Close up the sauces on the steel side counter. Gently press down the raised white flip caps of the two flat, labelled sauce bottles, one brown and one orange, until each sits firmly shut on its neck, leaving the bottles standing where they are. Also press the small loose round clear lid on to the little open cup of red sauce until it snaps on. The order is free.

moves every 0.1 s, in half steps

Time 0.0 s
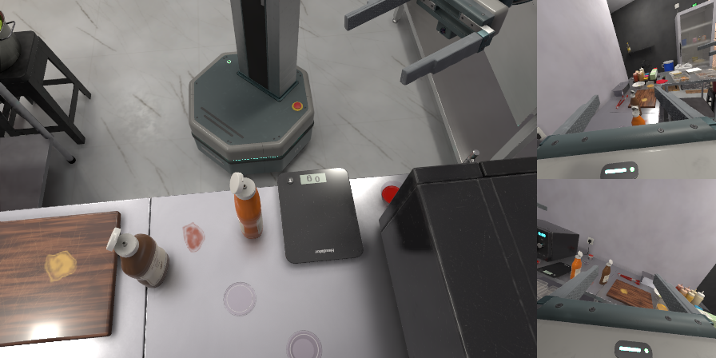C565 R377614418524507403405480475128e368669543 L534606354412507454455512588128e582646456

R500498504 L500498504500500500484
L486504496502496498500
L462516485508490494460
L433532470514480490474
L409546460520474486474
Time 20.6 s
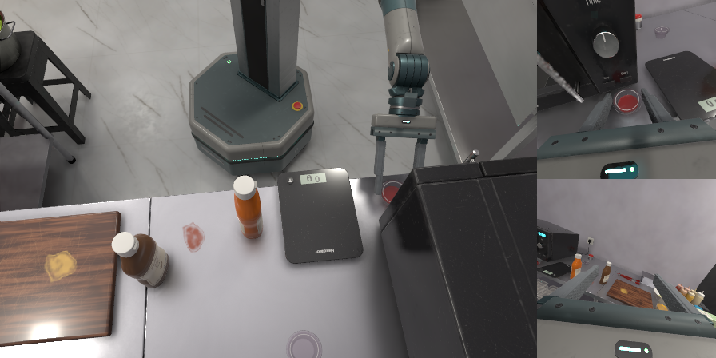C565 R377614418524507403405480475128e368669542 L566702337493557418400500509073e570658477

hold
L500498502
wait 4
L500498504
hold
hold
L500486504
L500474506
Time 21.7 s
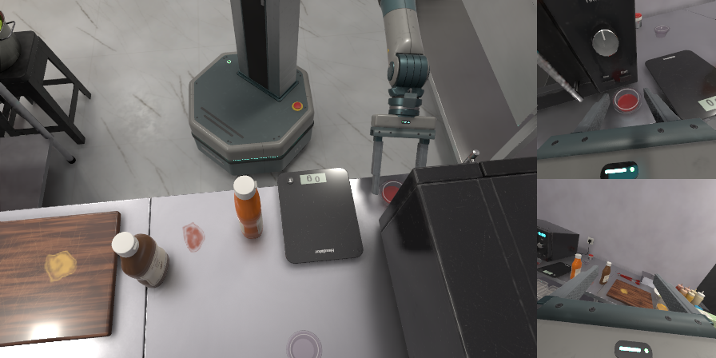C565 R377614418524507403405480475128e368669542 L566702338493557418400500509080e570658477

L500470506
L500474504
L500482502
L500488500498500500465
L500494502
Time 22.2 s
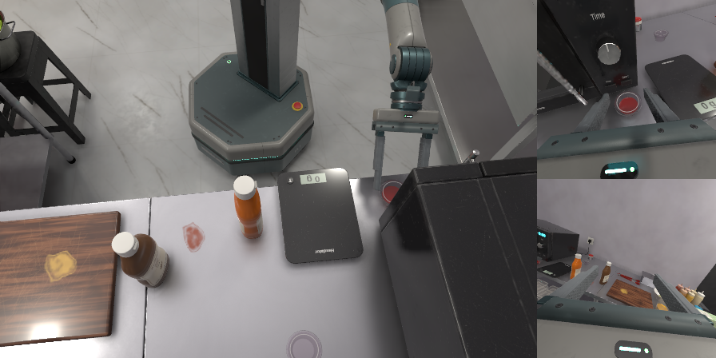C565 R377614418524507403405480475128e368669542 L566697338493557418400500509078e571657478

L500500502
L500506502
L500510502
L500516502
L498518502
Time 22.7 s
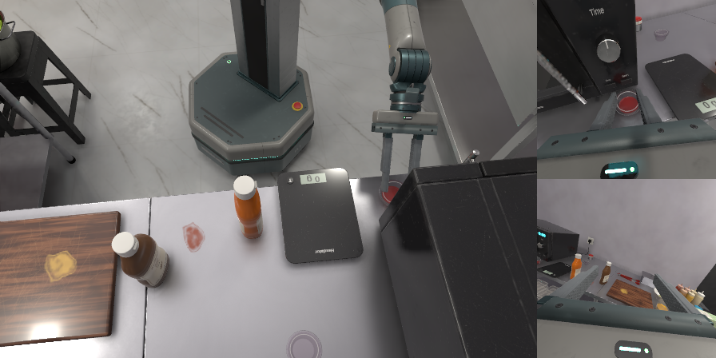C565 R377614418524507403405480475128e368669542 L566699338493557418400500509045e571658478

L500518502
L500518504
L502520506
L502522506504500500500
L502522504
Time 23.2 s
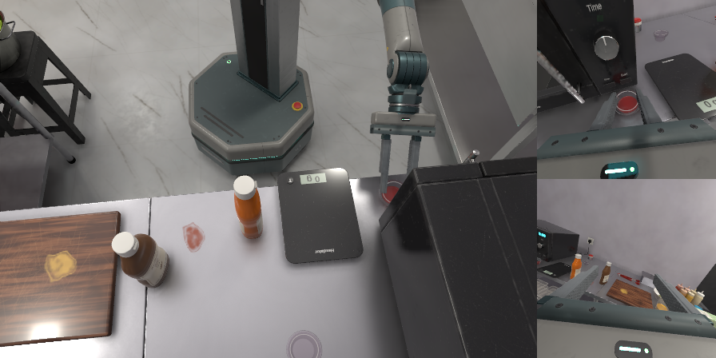C565 R377614418524507403405480475128e368669542 L565700338493555417400500509045e570658478

hold
hold
hold
L504496506
L502470508506500500517
L494436516
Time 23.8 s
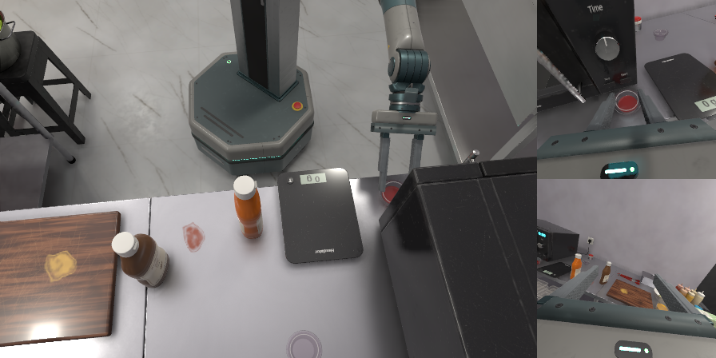C565 R377614418524507403405480475128e368669542 L565698338492556418400500509062e570658479

L479408530502500500540
L463406551
L456414569500500500534e495496552
L470426579e503486564
L496440580500500500507e514472570
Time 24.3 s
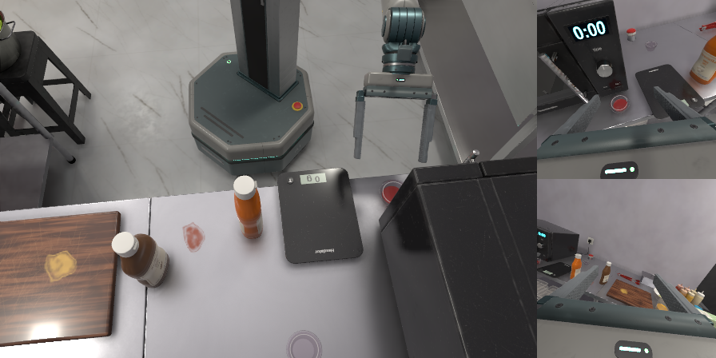C565 R377614418524507403405480475128e368669542 L559680350493557418400500509128e570657487

L529464565e527464563
L547488543e531460549
L549502523e529468529
L538506511
L522502504
